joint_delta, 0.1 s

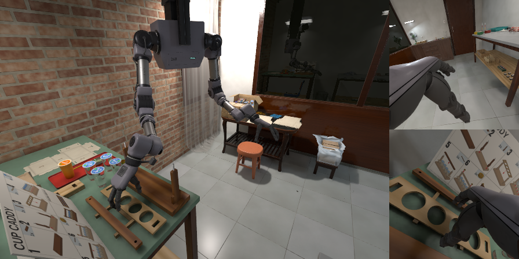R joints 20 11 54 -26 -58 71, 535 -461 853, -1 0 -100, 46 -89 -1, 88, tips 15 -5 124, 25 98 125, 5 98 125, -11 40 66, -27 38 59. L joints -14 10 88 -22 -22 69, 458 353 874, 44 -22 -87, -75 -62 -23, 96, tips 15 12 123, 26 -105 124, 5 -106 125, -16 -106 122, -40 -102 103. Torso joints 609. Base. Camera 1136 -445 1380, -83 39 -40, 44 90 -3

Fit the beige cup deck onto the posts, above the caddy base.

R502499489497508504496t500503500i500496500m500497500r500501499l500501500 B500500500
